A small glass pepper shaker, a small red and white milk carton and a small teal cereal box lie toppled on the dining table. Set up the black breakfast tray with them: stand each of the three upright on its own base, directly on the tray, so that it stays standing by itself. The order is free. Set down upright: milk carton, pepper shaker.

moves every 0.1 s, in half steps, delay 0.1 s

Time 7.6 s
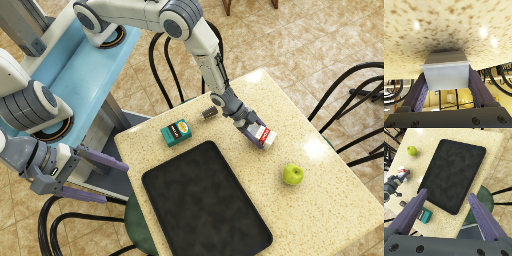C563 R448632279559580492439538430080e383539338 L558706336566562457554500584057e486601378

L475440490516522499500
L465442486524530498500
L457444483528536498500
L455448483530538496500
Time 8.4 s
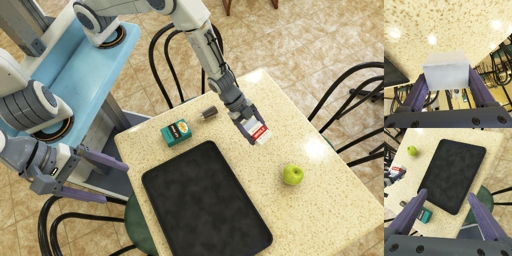C563 R448632279559580492439538430080e383539338 L547689331554571455577480561057e479582380

L457464485531540490500
L459466485531538490500
L459470485531538490500
L459474487531538490500
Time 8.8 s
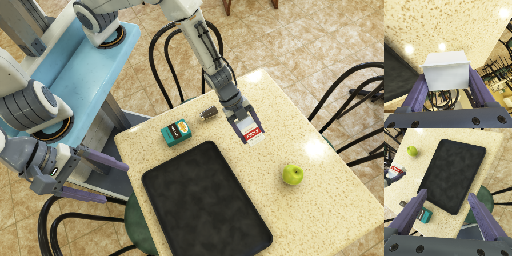C563 R448632279559580492439538430080e383539338 L541684329548576457586467538057e474575379

L461478486533538488500
L461480486533538488500
L461484486533538488500
L461488486531538488500
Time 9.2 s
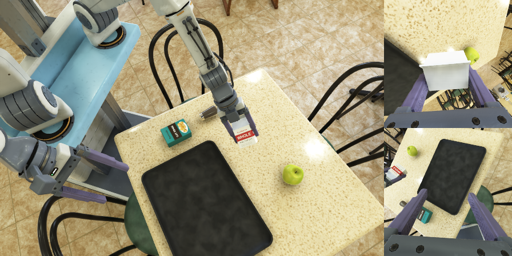C563 R448632279559580492439538430080e383539338 L534680327544581461589457513057e469571378

L463494488531538488500
L463496488531538488500
L463500490533538488500
L463504488533538488500
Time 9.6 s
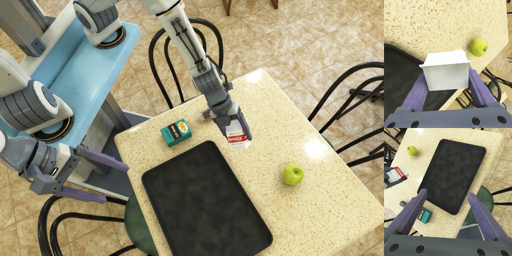C563 R448632279559580492439538430080e383539338 L528679325542584467586451486057e465568376

L465506490533536486500
L465510490533536486500
L467512490533536486500
L467514490533536486500
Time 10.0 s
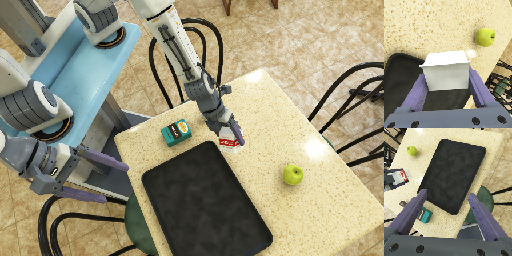C563 R448632279559580492439538430080e383539338 L523680323542587474577451460057e462568372

L467518488533536488500
L467520488533536488500
L469522490533536486500
L469522490533538486500
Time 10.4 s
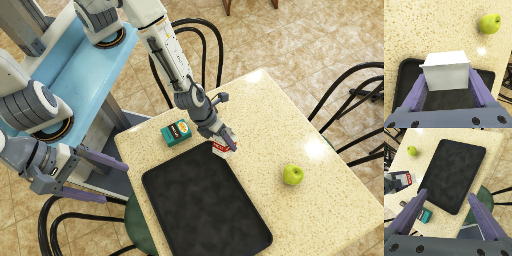C563 R448632279559580492439538430080e383539338 L518683321544588482564455437057e459570367

L469524490533538486500
L469526490533536486500
L469528488533536486500
L469530488533536486500
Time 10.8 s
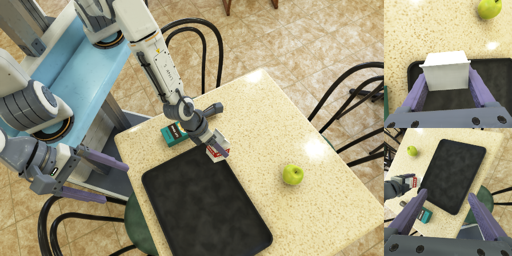C563 R448632279559580492439538430080e383539338 L513687320548587488545464418057e456573362

L471530490533536486500
L471532490531538486500
L471532490531538484500
L471534490531538484500
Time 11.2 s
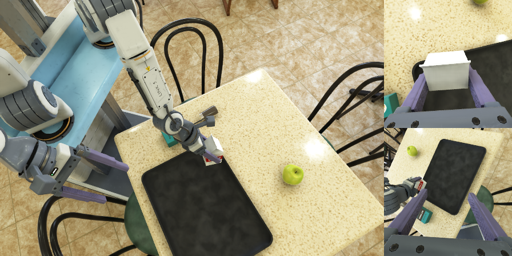C563 R448632279559580492439538430080e383539338 L508692318553585494525478406057e453577356

L471532488529536484500
L473530490527532486500
L479522491521526489500
L486516493515518491500
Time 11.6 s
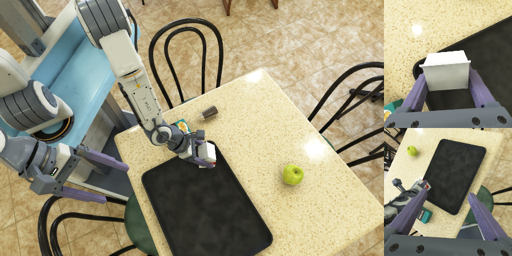C563 R448632279559580492439538430080e383539338 L504697316559581497504493400057e449582351

hold
L496504498504506498500
hold
hold
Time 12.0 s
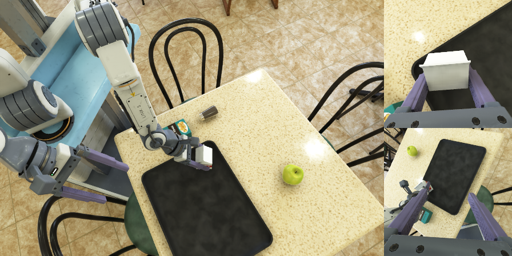C563 R448632279559580492439538430080e383539338 L502699315562579497496500400057e448585349

hold
hold
L500510500
L498522502
L498530502
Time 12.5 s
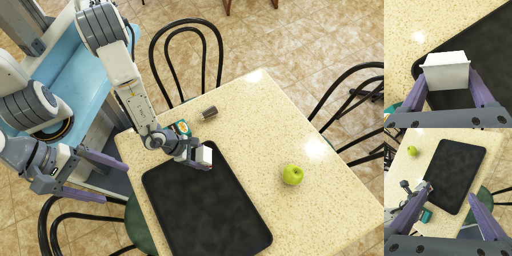C563 R448632279559580492439538430080e383539338 L502700315561579497495500400057e448585349

L498528502
L498522500
L500516500
hold
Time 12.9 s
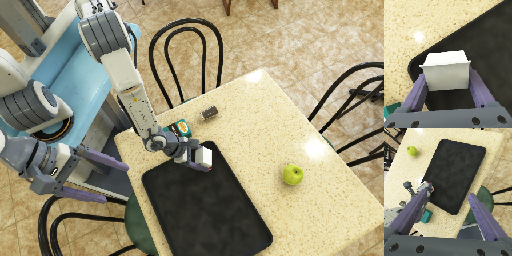C563 R448632279559580492439538430080e383539338 L502704315561579497496500400057e448589347

L500506500500500500523
hold
hold
hold
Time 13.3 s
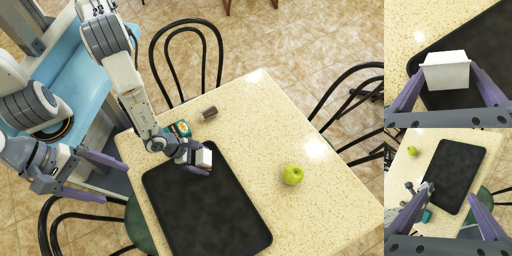C563 R448632279559580492439538430080e383539338 L502705315561579497496500400080e448590347

hold
hold
L484488501
L468472502
L442452502
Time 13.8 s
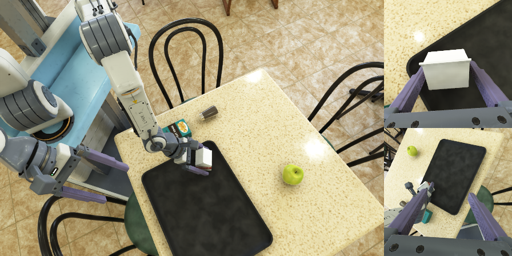C563 R448632279559580492439538430080e383539338 L501705315561579497495500400080e448589347

L426438505
L418434507
L423436513502496500500
L434448530502486498500
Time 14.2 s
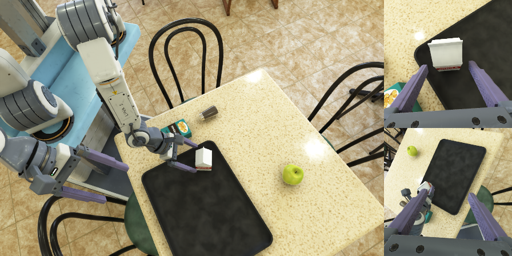C563 R448632279559580492439538430080e383539338 L490696316562579497495500400080e441581348

L443460550502474496500
L450474569501464492500
L453488581501458492500
L453504587501454492500
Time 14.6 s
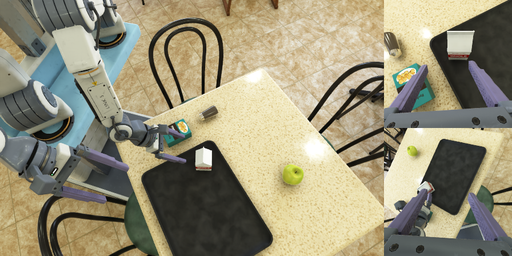C563 R448632279559580492439538430080e383539338 L480689324563577506509500400080e433574350

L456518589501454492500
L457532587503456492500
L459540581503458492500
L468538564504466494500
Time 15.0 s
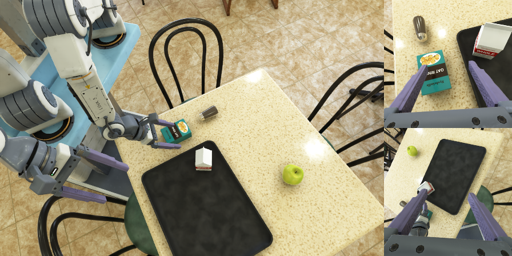C563 R448632279559580492439538430080e383539338 L473692338563574522533500406080e429575348

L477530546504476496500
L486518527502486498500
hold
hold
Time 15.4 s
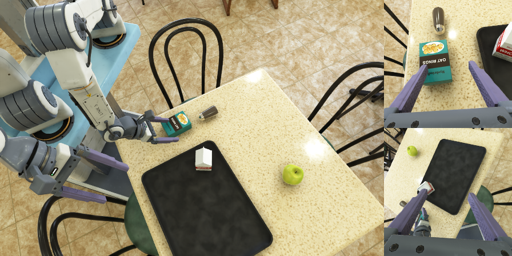C563 R448632279559580492439538430080e383539338 L470697345562572531545500411080e427580345

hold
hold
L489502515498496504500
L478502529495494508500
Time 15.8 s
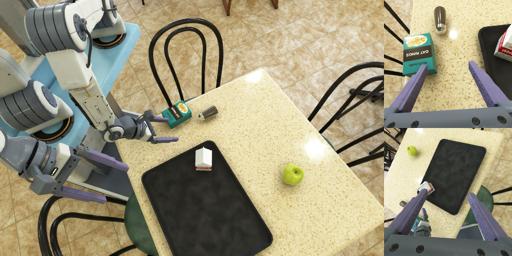C563 R448632279559580492439538430080e383539338 L469697345561572532546500411080e427580345

L467502546491490515500
L460504557489486519500
L466506556489486519500
L477510548491488515500
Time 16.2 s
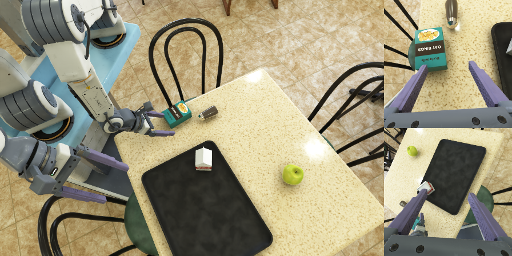C563 R448632279559580492439538430080e383539338 L464698352554578531551500414080e427577347

L503520542495494510500
L529532540
L547542539
L553546539
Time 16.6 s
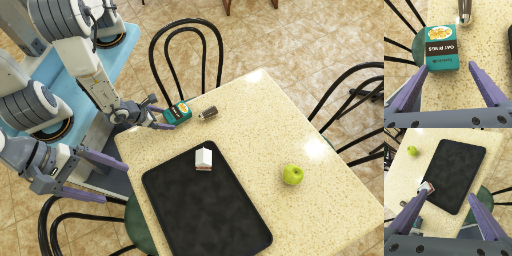C563 R448632279559580492439538430080e383539338 L465700359549581531554500416080e431575349

L552552533
L544556523
L502500496498500498500
hold
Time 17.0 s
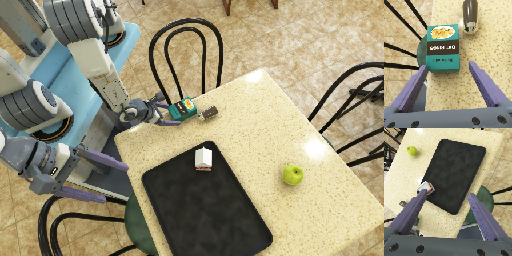C563 R448632279559580492439538430080e383539338 L469701364548580536554506416080e436577349

hold
hold
hold
L498486494
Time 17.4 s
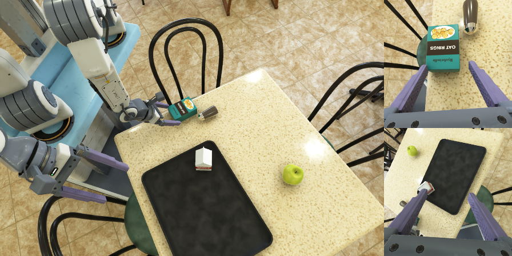C563 R448632279559580492439538430080e383539338 L469701364548580536554505416080e436577349

L496472492
L496464496498502498500
L504464504496504498500
L521480521494508498500
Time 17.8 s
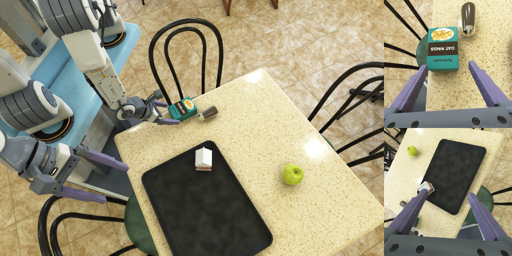C563 R448632279559580492439538430080e383539338 L469697363549580534554504416080e435574351

L536494536492510497500
L536508538492510497500
L528512530492508499500
L515510519
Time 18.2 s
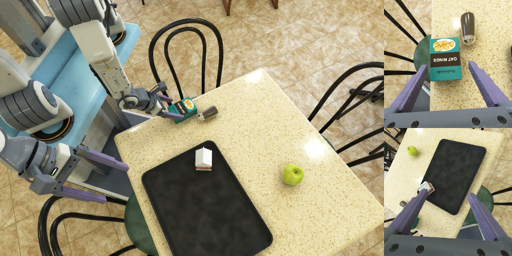C563 R448632279559580492439538430080e383539338 L474696368551581529549499413080e438571354

L509506509
hold
hold
hold
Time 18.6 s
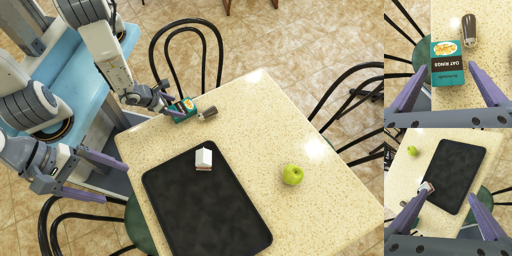C563 R448632279559580492439538430080e383539338 L475697369552581526548498412080e441572354

hold
L500500502502500500500
L500504504
L506514508504498500500
L513528511504498500500
L521540515
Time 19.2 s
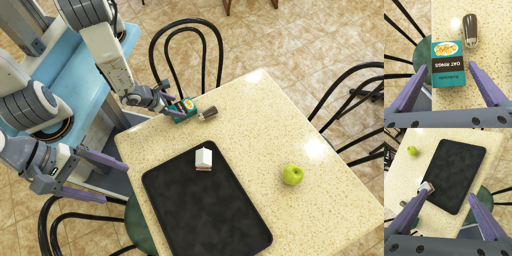C563 R448632279559580492439538430080e383539338 L476698370552581528548499413080e442573354

L525548516
L525546514
L521540513
L515530509
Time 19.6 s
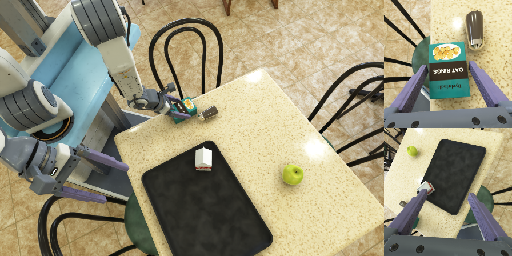C563 R448632279559580492439538430080e383539338 L479706373552581529549500413080e447580351

L510522505
hold
L502506502500500500496
L500500500
